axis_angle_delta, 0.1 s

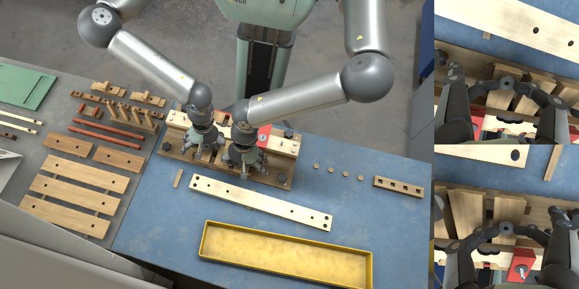R 446 -81 50, -1 0 -100, 21 -98 0, 21, tips 0 -21 129, 23 78 145, 0 18 130, -23 78 145. L 476 53 50, 0 1 -100, 20 -98 -1, 21, tips 0 20 128, 23 -84 143, 0 -18 130, -23 -80 145. Base. Camera 898 125 1064, -42 -15 -90, -29 96 -3

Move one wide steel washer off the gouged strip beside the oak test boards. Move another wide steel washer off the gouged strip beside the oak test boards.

right position: -0.1 0.0 -0.5; rotation: 0.40 -0.65 -0.65 0.3; gripper: 0.6; thumb: 0.0 0.6 -0.3; index: 0.0 0.1 0.0; middle: 0.0 -0.8 -0.4; ring: 0.0 0.0 0.0
left position: -0.1 0.1 -0.5; rotation: 0.40 0.74 -0.54 0.1; gripper: 0.6; thumb: 0.0 -0.4 -0.2; index: 0.0 -0.5 -0.4; middle: 0.0 0.8 -0.4; ring: 0.0 -0.1 0.0
base: 0.0 0.0 0.0
